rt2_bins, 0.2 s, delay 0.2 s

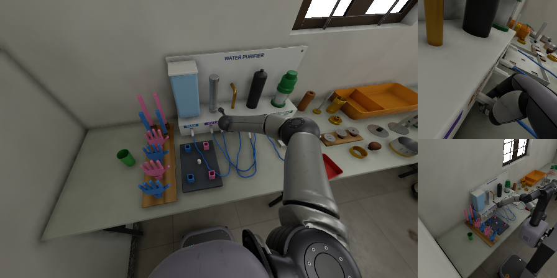R 613 -268 26, 46 -1 -89, -1 -100 0, 0, tips 9 38 101, 15 42 102, 5 39 51, -8 36 47. Base. Head -11 53. Camera 116 -15 621, 60 -11 -80, -19 -98 0

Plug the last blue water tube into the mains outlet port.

0 121 128 128 127 124 128 255 128 128 128 128 128 128 128 128 128 128 128 128 128 128 128 128 128
